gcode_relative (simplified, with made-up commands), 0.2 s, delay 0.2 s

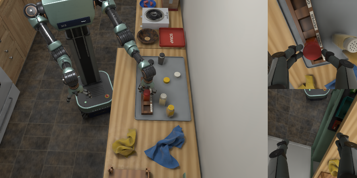R 612 -100 1046, 0 0 -100, 0 100 0, 126, tips 0 -75 146, 12 74 147, -12 74 147. L 670 357 979, -1 0 -100, 64 77 -1, 50, tips 0 34 145, 12 -33 147, -12 -33 146. Base. Camera 1455 15 2309, -53 16 -83, 31 95 -1

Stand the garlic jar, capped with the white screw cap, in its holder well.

T2 G91 G1 X-0.5 Y0.3 Z3.5 A0.0 B0.0 C0.0 S58.3
